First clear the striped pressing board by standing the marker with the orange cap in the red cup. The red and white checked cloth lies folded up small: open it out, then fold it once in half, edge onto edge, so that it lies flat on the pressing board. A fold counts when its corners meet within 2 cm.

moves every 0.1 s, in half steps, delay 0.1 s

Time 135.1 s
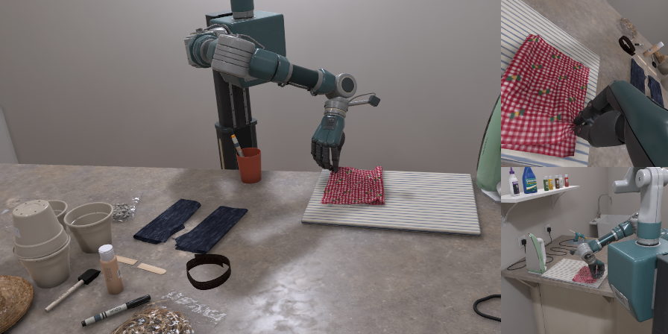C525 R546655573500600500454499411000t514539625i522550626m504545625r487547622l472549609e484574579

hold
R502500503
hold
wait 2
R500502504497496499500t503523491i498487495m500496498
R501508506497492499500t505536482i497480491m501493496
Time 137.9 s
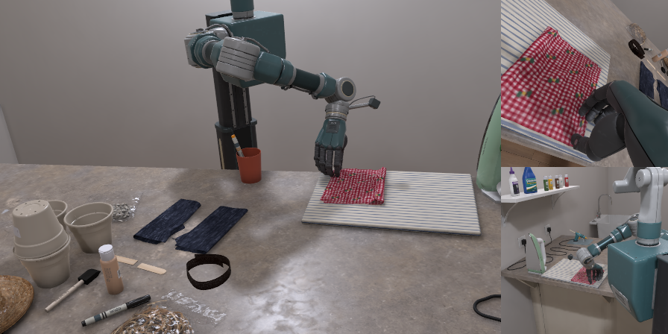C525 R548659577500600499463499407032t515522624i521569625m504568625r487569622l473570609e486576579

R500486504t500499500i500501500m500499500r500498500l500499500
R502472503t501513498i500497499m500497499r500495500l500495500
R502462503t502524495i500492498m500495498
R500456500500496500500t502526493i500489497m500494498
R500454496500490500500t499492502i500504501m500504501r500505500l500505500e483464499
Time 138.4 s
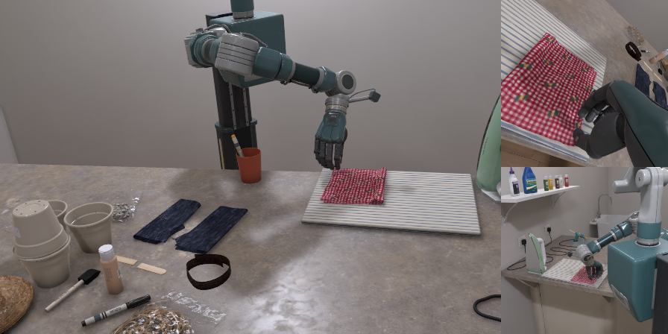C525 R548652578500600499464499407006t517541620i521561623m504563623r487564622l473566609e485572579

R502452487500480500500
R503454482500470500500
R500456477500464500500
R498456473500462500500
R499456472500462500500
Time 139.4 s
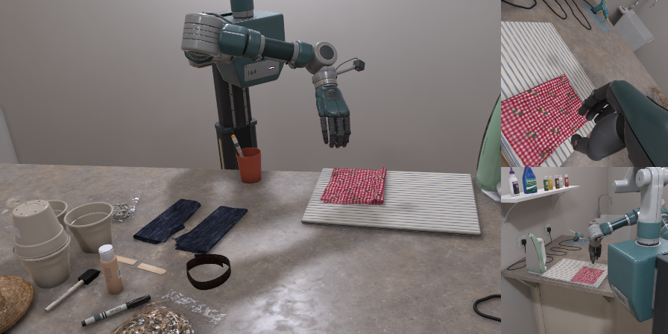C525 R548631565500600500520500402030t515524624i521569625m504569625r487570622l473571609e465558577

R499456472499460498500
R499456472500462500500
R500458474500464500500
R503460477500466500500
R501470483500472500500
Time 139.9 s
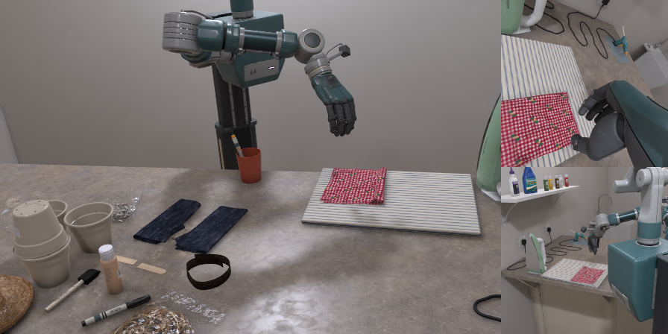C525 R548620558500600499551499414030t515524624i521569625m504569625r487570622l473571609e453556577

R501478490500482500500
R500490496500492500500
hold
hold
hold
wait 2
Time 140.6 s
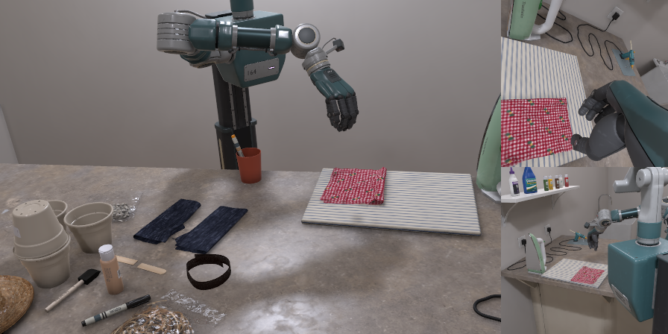C525 R548616555500600499561500420030t515524624i521569625m504569625r487570622l473571609e450556577

R500500504
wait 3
R497498502500498500500t500494500i500506500m500506500r500506500l500507500
R493494500500496500500t500489500i500512500m500512500r500512500l500509500
R488490496500494500500t500484500i500516500m500516500r500516500l500516500
R483486492500492500500t500486500i500514500m500514500r500514500
R479486489500490500500
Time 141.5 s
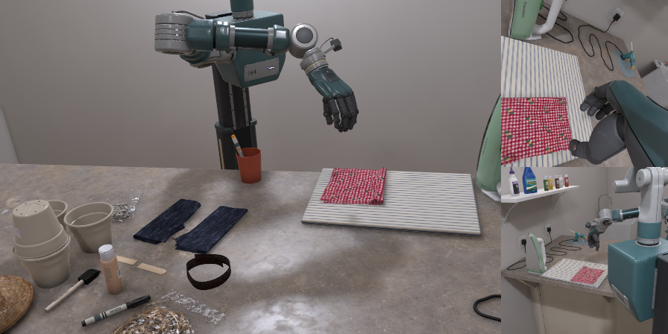C525 R546615554500600500563500422058t515511624i521583625m504584625r487584622l473587610e446556578

R477484489500490500500l500503499
R478484490500490500500e473498505
R478484490500490500500
R478484490500490500500
R476484487500490500500
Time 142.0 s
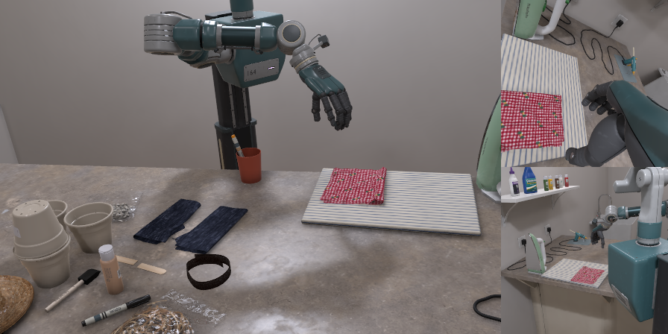C525 R540612551500600500569500428069t515505624i521589625m504589625r487590622l473591609e441556578

R477482486500490500500
R478484487500490500500
R479484489500490500500
R480486491500490500500
R485488495
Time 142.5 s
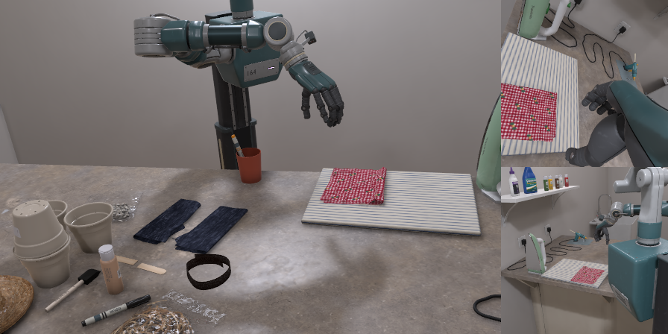C525 R534608547500600500575500434069t515505624i521589625m504589625r487590622l473591609e434557579

R489492497500496500500
R496496500
hold
hold
hold
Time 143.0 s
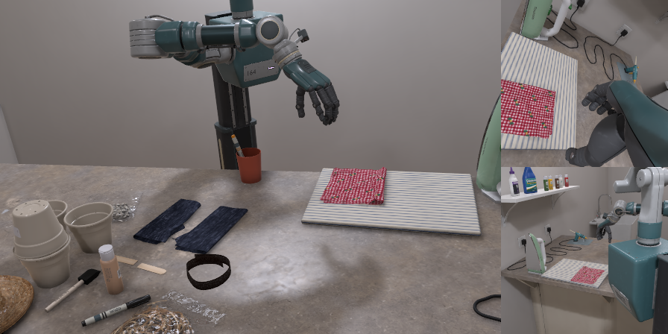C525 R532606545500600500578500437069t515505624i521589625m504589625r487590622l473591609e432558580

hold
hold
hold
hold
hold
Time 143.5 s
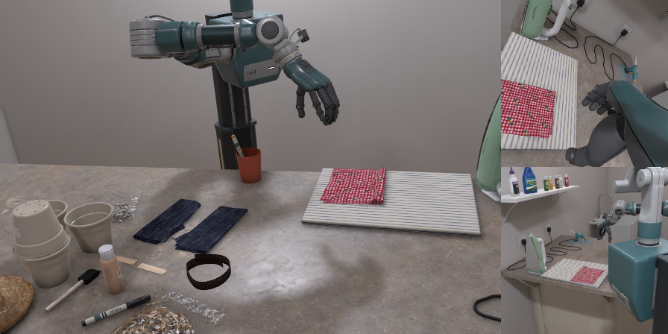C525 R532606545500600500578500437069t515505624i521589625m504589625r487590622l473591609e432558580

hold
hold
hold
hold
hold
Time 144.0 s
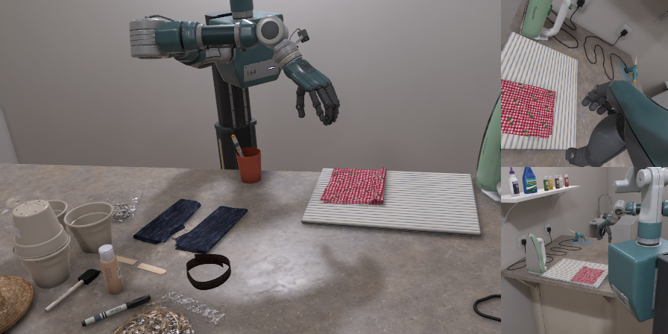C525 R532606545500600500578500437069t515505624i521589625m504589625r487590622l473591609e432558580

done
